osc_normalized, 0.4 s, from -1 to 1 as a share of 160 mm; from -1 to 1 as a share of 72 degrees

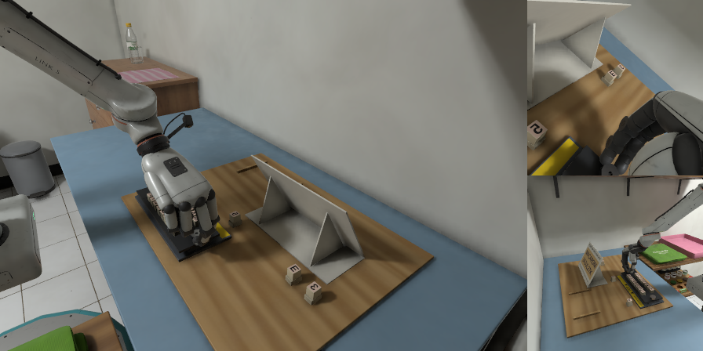R 492 -277 57, 1 0 -100, 21 -98 0, 18, tips 21 45 177, 34 84 178, 9 85 178, -14 57 91, -30 56 82. Base. Camera 295 -808 511, 51 71 -49, 82 -58 0

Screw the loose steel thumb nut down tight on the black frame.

[-0.001, -0.001, -0.002, -0.004, 0.003, -0.552, 0.96, 0.002, 0.007, -0.001, -0.001, -0.008, -0.005, 0.000, 0.000, 0.000, 0.001, 0.002, -0.029, 0.004, 0.007, -0.020, 0.000, 0.000, 0.000]
